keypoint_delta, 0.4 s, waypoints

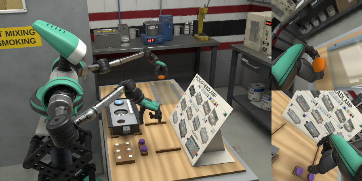R 51 628 1084, 1 100 1, 99 -1 17, 46, tips 15 5 125, 15 89 126, 6 44 75, -10 40 66, -21 39 60. L 168 697 1857, 1 100 0, -91 1 -40, 43, tips 15 -17 124, 24 -75 125, 6 -75 125, -10 -42 56, -22 -42 51. Base. Camera 773, -1 40 92, 100 3 0

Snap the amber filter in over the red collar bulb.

R501500499494500500503500502t500500500i500500500m500500500r500500500l500500499 L500456406508499513486501488t501483497i499508498m500509498r500498499l500500500 B500500500
